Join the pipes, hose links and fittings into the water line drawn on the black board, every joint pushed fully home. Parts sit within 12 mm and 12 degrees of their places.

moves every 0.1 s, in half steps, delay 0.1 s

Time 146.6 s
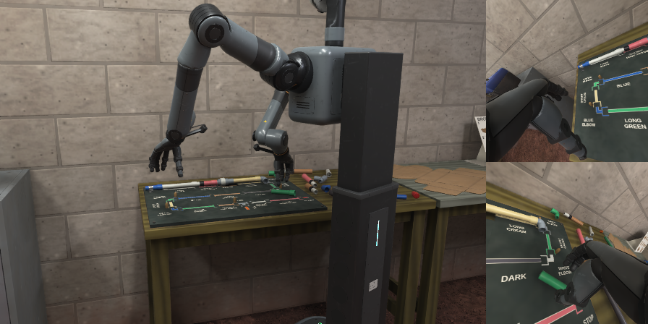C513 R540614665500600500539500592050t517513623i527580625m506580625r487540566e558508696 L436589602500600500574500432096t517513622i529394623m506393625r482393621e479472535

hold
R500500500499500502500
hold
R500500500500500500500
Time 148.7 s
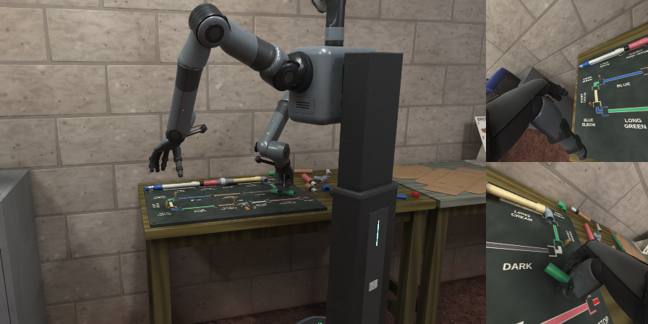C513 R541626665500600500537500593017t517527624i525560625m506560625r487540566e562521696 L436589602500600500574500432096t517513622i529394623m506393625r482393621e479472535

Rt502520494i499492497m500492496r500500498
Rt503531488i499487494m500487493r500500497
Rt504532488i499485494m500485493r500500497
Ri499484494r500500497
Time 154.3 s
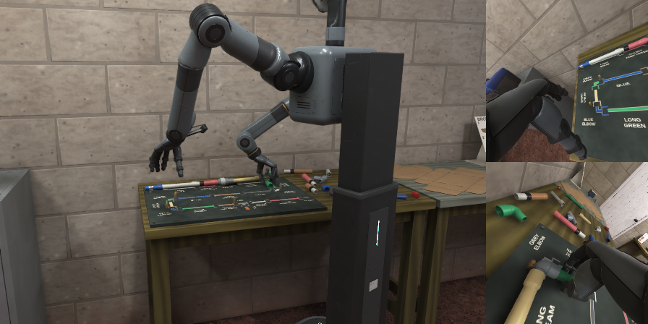C513 R527626702500600499599500513013t512531622i525559624m506561625r486543556e571528701 L436588601500600500574500432096t517513622i529394623m506393625r482393621e479472535

hold
R492498523
R491498525
hold
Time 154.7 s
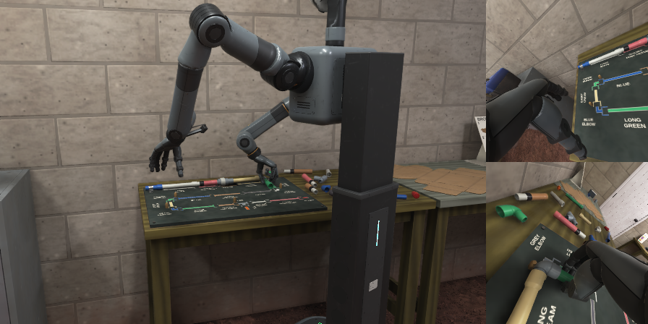C513 R527626702500600499599500513012t511532622i525559624m506561625r486543556e571528701 L436588601500600500574500432096t517513622i529394623m506393625r482393621e479472535

hold
hold
R491500525
R491500526
hold
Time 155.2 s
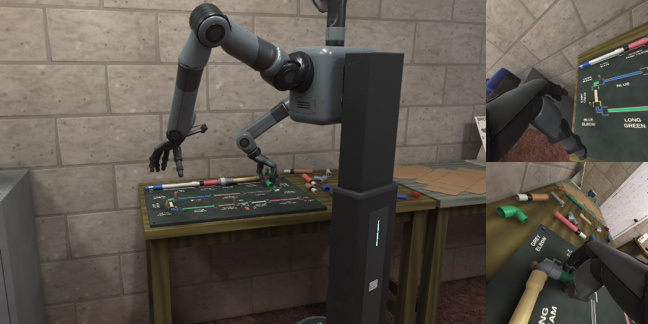C513 R527626703500600499599500513012t510532622i525559624m506562626r486543556e570528701 L436588601500600500574500432096t517513622i529394623m506393625r482393621e479472535

hold
hold
R500498500504492501500
R505498480504484501500
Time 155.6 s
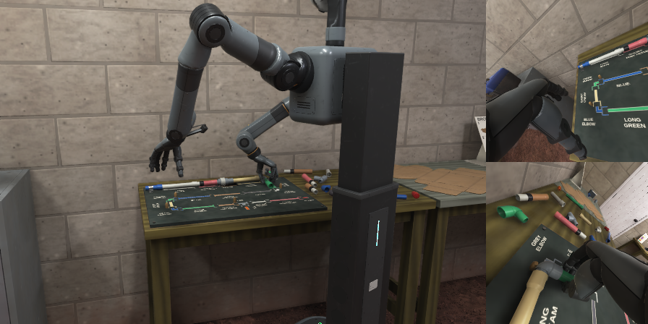C513 R527626703500600499599500513012t510532622i525559624m506562626r486543556e570528701 L436588601500600500574500432096t517513622i529394623m506393625r482393621e479472535

R505500480500488500500
Rt506529488
hold
hold
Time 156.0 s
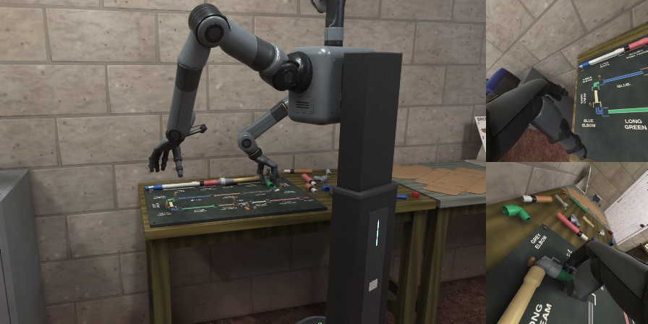C513 R527626701500600501598500520012t513531622i525559624m506561625r486543556e571526702 L436589602500600500574500432096t517513622i529394623m506393625r482393621e479472535

R501500492
hold
R500500494t503522492i499488496m500488494
R499500502t501508498i500496499m500496498
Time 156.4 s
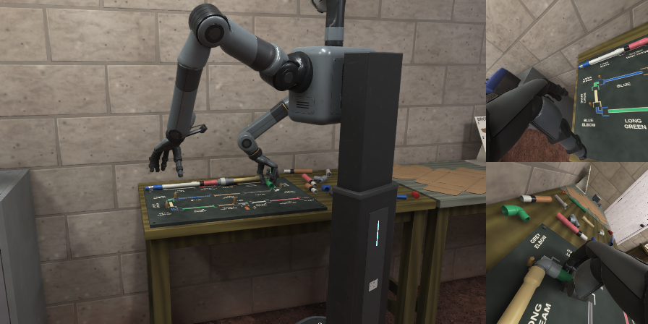C513 R528626700500600501598500520012t513531622i525559624m506561625r486543556e571526702 L436589602500600500574500432096t517513622i529394623m506393625r482393621e479472535

R497500509t500499500i500501500m500501500
R497500509t501499500i500501500m500501500
Rt501499500i500501500m500501500
Rt501498500i500502500m500502500
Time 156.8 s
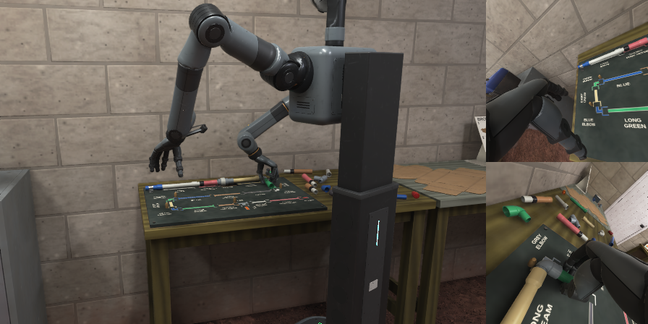C513 R527626701500600500598500520017t512529623i525561625m506563626r486543556e571526702 L436589601500600500574500432096t517513622i529394623m506393625r482393621e479472535

R499494502t501495500i501506499m500506499r500499502
R503466492t503490500i501512499m500511499r500499505
R504442482t503486500i501515500m500514499r500497506
R505456487t503489501i501512501m500511500r500498506
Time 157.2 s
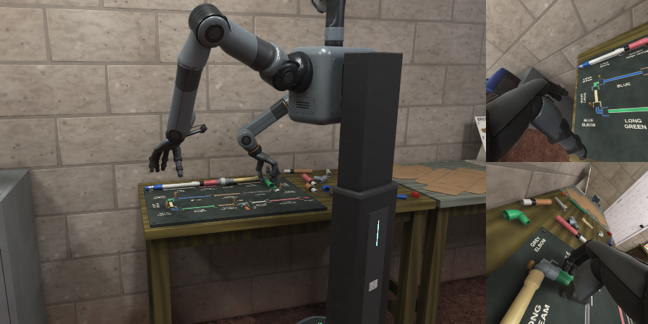C513 R527621701499600500598501520033t514522623i526570624m506571625r487542560e571524703 L436589602500600500574500432096t517513622i529394623m506393625r482393621e479472535

R502484494500500500500r500499505
Ri500503500
Rr500500502
hold
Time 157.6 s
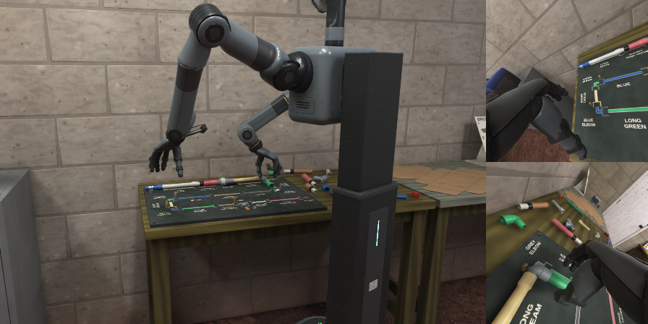C513 R527617700499600500598501520050t516513624i527580625m506580625r487540566e572521706 L436589602500600500574500432096t517513622i529394623m506393625r482393621e479472535

Rt500498500i500504501m500496498
Rt500490501i501512502m500480488
Rt500481500i502520500m500467470
Rt501479498i502518498m500472462
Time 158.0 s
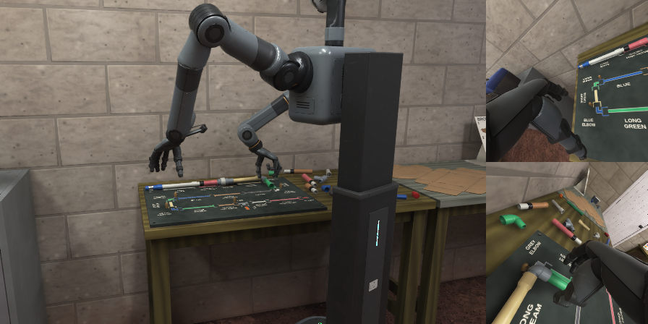C513 R528617699499600500598501520054t516506624i527589626m506565617r487540566e572521706 L436589602500600500574500432096t517513622i529394623m506393625r482393621e479472535

Rt500485497i501512497m500486469
Rt500492498m500498483
Rm500499491
Ri500501500m500499495
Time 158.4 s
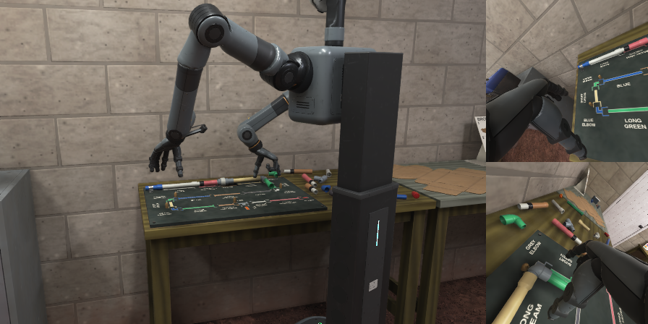C513 R528617700499600500598501520070t516488622i529604623m506545579r487540566e572521706 L436589602500600500574500432096t517513622i529394623m506393625r482393621e479472535

R504498499t500509502i499493502m500499497
R520488497500506500500t501515502i499486502
R542480496500516500500t500516501i498485501
R568484492500524500500t500512500i499489500
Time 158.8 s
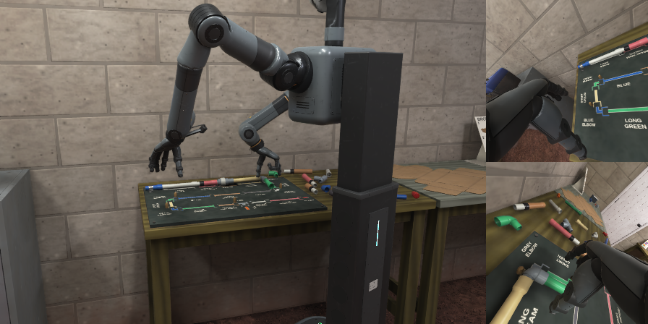C513 R531615699499600500599501517054t517499624i528594625m506544575r487540566e574520707 L436589602500600500574500432096t517513622i529394623m506393625r482393621e479472535

R589494489500530500500t500509500i499490500
R598500488500534500500t500509500i499492500m500500499
R602500487499536497500t500504500i500500499m500500499
R600500487499536497500i500499500m500501500
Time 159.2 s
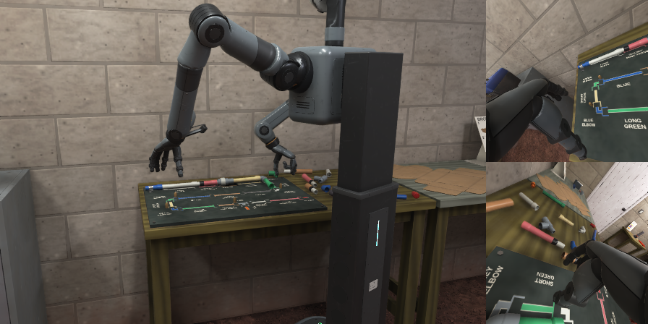C513 R550614697499600501600501493035t517511624i527582625m506544575r487540566e589517716 L436589602500600500574500432096t517513622i529394623m506393625r482393621e479472535

R600498487498536499500t500511499i499488499m500500498r500500499
R601500485498536499500t500499500i500498500m500500501r500500501
R603500485501536498500r500500501
R602500487501536498500
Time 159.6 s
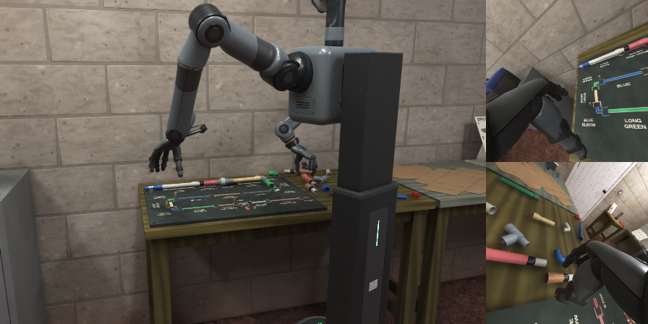C513 R572614694499600501594501466030t517515624i526578625m506544574r487540566e609515721 L436589602500600500574500432096t517513622i529394623m506393625r482393621e479472535

R600500487498534499500
R600500487498534499500
R600498487498536499500
R600498487500536500500
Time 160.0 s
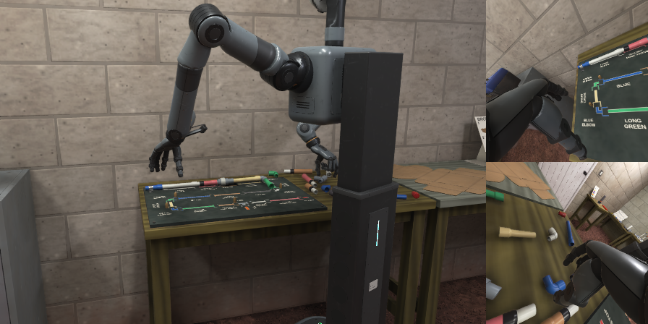C513 R595614691500600501581501442035t517511624i527582625m506544575r487540567e630510720 L436589602500600500574500432096t517513622i529394623m506393625r482393621e479472535

R601500485500536500500
R601500485498536499500
R598498486498534499500
R594500487500532500500
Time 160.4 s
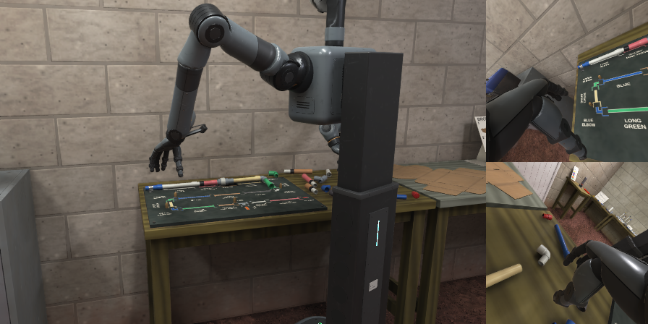C513 R617614688500600500562500422036t517511624i527582625m506544575r487540567e651502712 L436589602500600500574500432096t517513622i529394623m506393625r482393621e479472535

R587502488500530500500
R562508492498522499500
R538514494498514499500
R520514498501508498500
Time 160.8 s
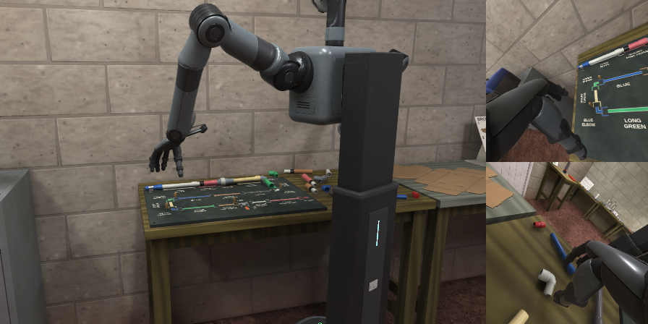C513 R634615686500600500545500411036t517511624i527582625m506544575r487540567e662494703 L436588601500600500574500432096t517513622i529394623m506393625r482393621e479472535

R509508499
R504502499
hold
hold
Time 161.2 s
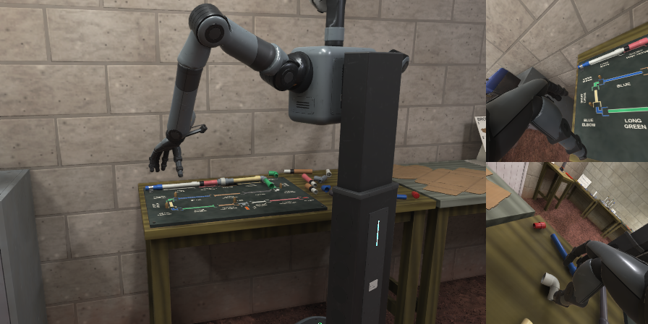C513 R636617686500600500543500410036t517511624i527582625m506544575r487540567e663494703 L436589602500600500574500432096t517513622i529394623m506393625r482393621e479472535

hold
hold
R505504504489502513500t500501500i500499500
R511508506481502525500t500509500i499492500m500500499r500500499
R513510507479502529500t500503500i500498500r500501500
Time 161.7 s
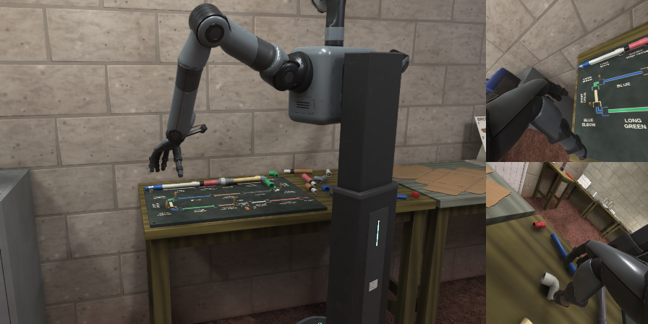C513 R636617686497600497543499410035t517511624i527581625m506544575r487540567e664494702 L436589602500600500574500432096t517513622i529394623m506393625r482393621e479472535

R513510507479500531500t500505500i499495500
R514508507479500531500t501515497i499485497m500500497r500500498
R512510508479502529500t500502500i500497500m500500501r500499500
R512510508479502529500t500496500i501505500
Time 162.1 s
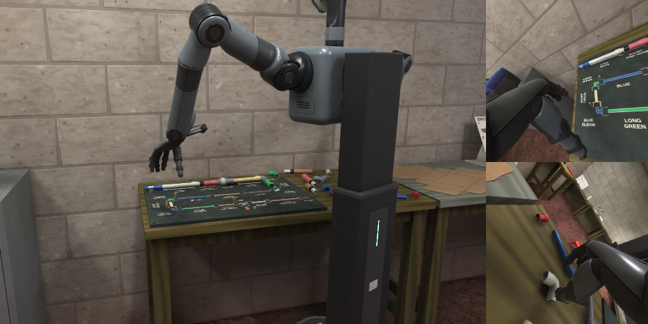C513 R638619687475595481543493410022t517520623i526572624m506544574r487541566e665495701 L436589602500600500574500432096t517513622i529394623m506393625r482393621e479472535

R513510507480500531500i501509501m500500502r500500501
R513516507481500529500
R511522506482502526500
R509522505482502526500e485546512
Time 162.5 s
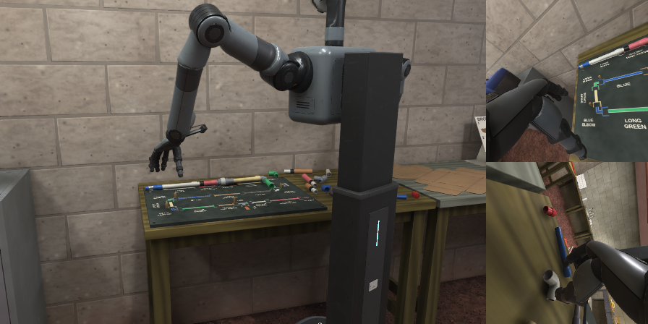C513 R640621688455583467545489411027t517516623i526577625m506544575r487540567e665501702 L436589602500600500574500432096t517513622i529394623m506393625r482393621e479472535

R509520505484500522500
R504512506491500514500
R502504501
R501500498500500500500
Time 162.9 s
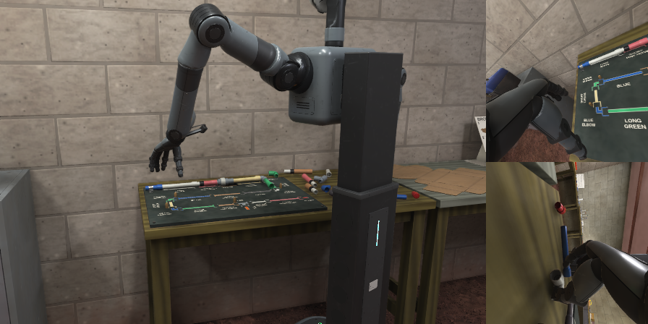C513 R642625689443571458546486412028t517516623i526577625m506544575r487540567e662510704 L436589602500600500574500432096t517513622i529394623m506393625r482393621e479472535

R501500498
R500502500t500503500i500498500
R500510500t500505500i500496500
R500518500
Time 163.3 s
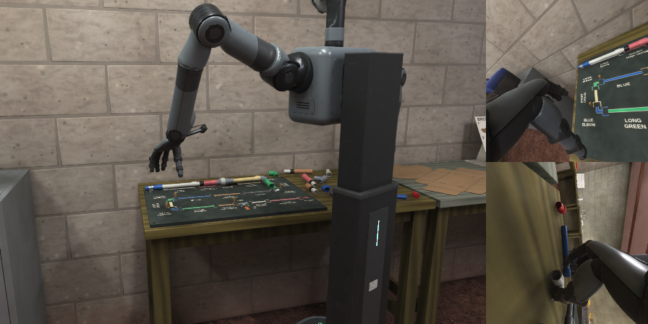C513 R642625689443571458546486412027t517516623i526577625m506544575r487540567e662511704 L436589602500600500574500432096t517513622i529394623m506393625r482393621e479472535

R500514500t500504500i500496500
R500508500t500503500i500496500
R500504500t500503500
Rt500503500i500496500
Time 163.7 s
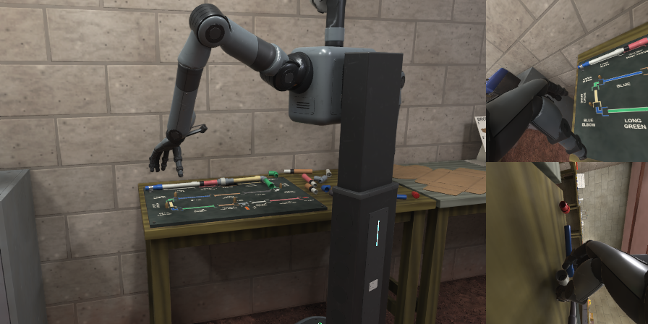C513 R642628689443571458546486412019t517522623i526571625m506544575r487540567e661513704 L436589602500600500574500432096t517513622i529394623m506393625r482393621e479472535

Rt500503500
Rt500503500i500496500
Rt500504500i500497500
Ri500496500
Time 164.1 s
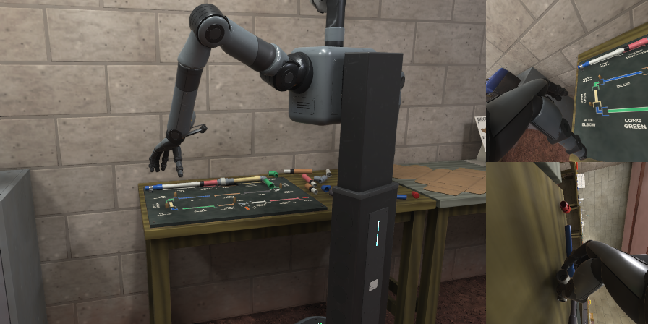C513 R642628689443571458546486412014t517525623i525567625m506544575r487540567e661514704 L436589602500600500574500432096t517513622i529394623m506393625r482393621e479472535

Rt500504500i500496500
Rt500502500i500498500m500500499
Rt501504499i500496499m500500497r500500497
hold
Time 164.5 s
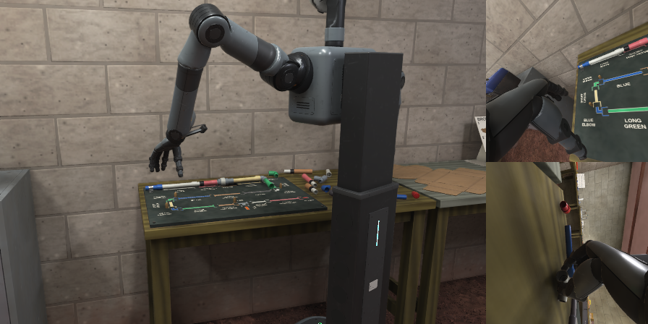C513 R642628689443571458546486412011t517527624i525565625m506544575r487540567e661514704 L436589602500600500574500432096t517513622i529394623m506393625r482393621e479472535

Rt501506499i500494499m500500497r500500497
Rt500506499m500500497r500500497
R498496499m500500497r500500497
R494472498501500496500m500500497
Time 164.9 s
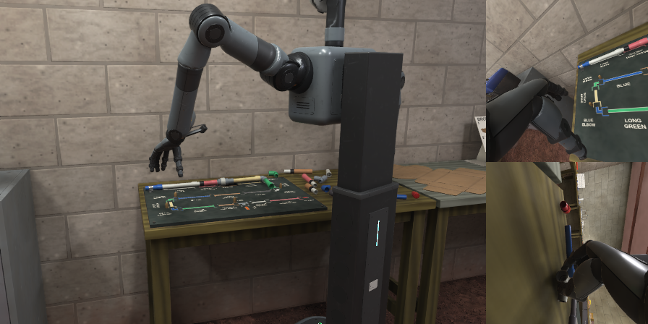C513 R642628689443571458546486412010t517528624i525565625m506544571r487540563e661514704 L436589602500600500574500432096t517513622i529394623m506393625r482393621e479472535

R485448495505502493500m500500497r500501498
R464440487512506485500
R444444478517508476500t502505499
R435458475518510472500
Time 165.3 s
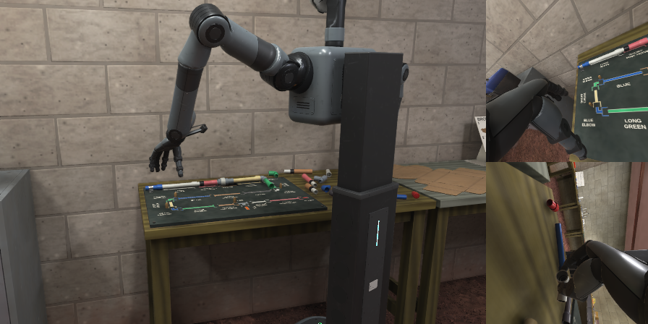C513 R638620688447576463543487411010t516528623i525565625m506544567r487541560e664503702 L436589602500600500574500432096t517513622i529394623m506393625r482393621e479472535

R430474475517510470500
R430486475517510470500i500495498
R432492476517510470500t501504499i500496498m500500501r500500501
R432496476516510467500
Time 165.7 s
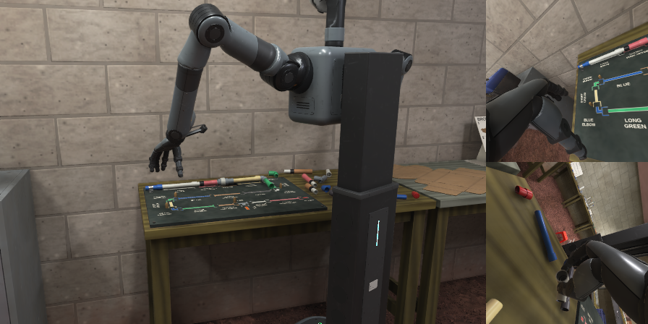C513 R623613683463590479534492406010t517527624i525564625m506544567r487541560e666494701 L436589601500600500574500432096t517513622i529394623m506393625r482393621e479472535

R430498475516510467500
R430498475516512467500m500500501e454526539
R430500475514512467500e438530548
R430500477514510467500
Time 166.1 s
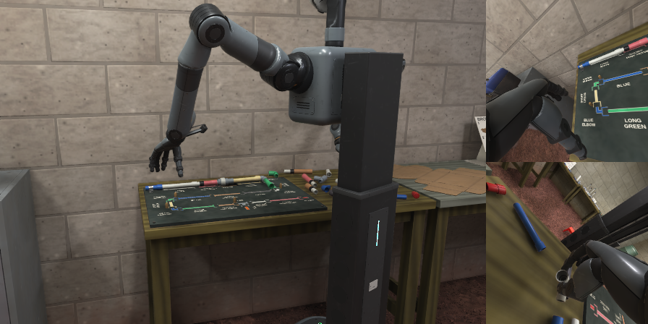C513 R608613678485599493525497403011t517527623i525565624m506544568r487541561e659498707 L436589602500600500574500432096t517513622i529394623m506393625r482393621e479472535

R430500475514512467500
R430500475514512467500
R430500477515512465500
R430500477513512464500
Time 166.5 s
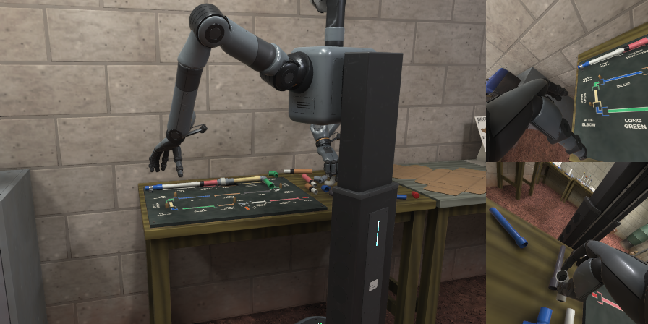C513 R594613672510599504517502401011t517527623i525565624m506544569r487541561e640507717 L436589602500600500574500432096t517513622i529394623m506393625r482393621e479472535

R430500477512510466500
R430502477509510467500
R430502477509512467500
R430502477510512465500
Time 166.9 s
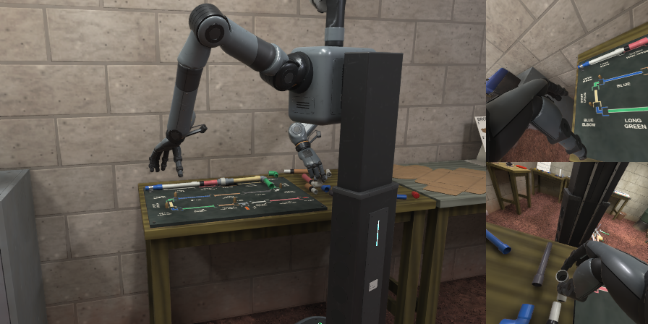C513 R579613667536593511510507401011t517527623i525565624m506544569r487541561e615516720 L436589602500600500574500432096t517513622i529394623m506393625r482393621e479472535

R428502477510510465500
R430502477508510467500
R430504477508510467500
R433508479508510467500
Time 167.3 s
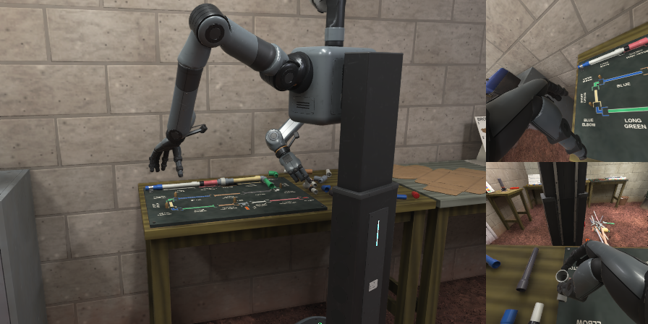C513 R564613662560579512504512401011t517527623i525565624m506544569r487541561e592525714 L436589602500600500574500432096t517513622i529394623m506393625r482393621e479472535

R439514481506508470500t500505499i499495499
R459524485505506480500t500506499m500500499
R475530491502504488500t501506499r500500499
R489524496502502494500
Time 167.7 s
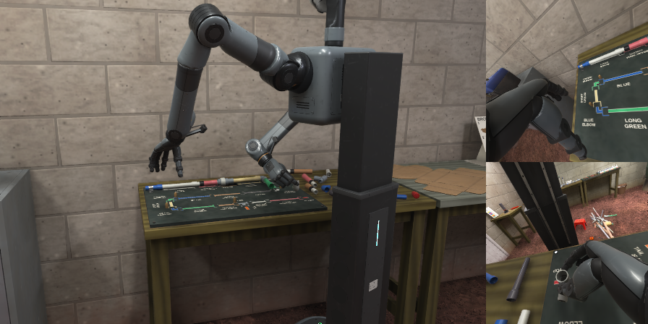C513 R552616658577563511501516401010t516527623i525565625m506544568r487541561e576533702 L436589601500600500574500432096t517513622i529394623m506393625r482393621e479472535

R492514497m500500499
R487510500500500500500
R482510498
R482510498
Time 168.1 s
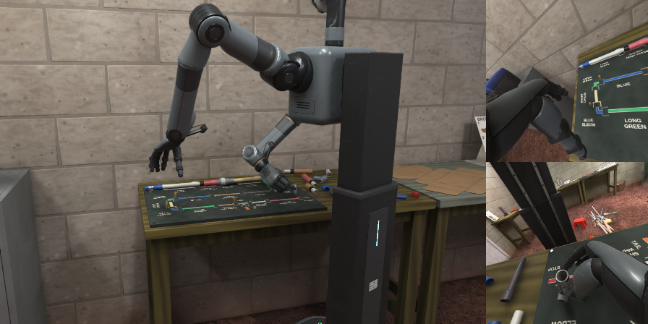C513 R549620657579560511501517401010t517528623i525565625m506544567r487541560e573537697 L436589602500600500574500432096t517513622i529394623m506393625r482393621e479472535

R484506498501500503500
R487504500499500515500
R489502500496500528500
R492502499496500535500
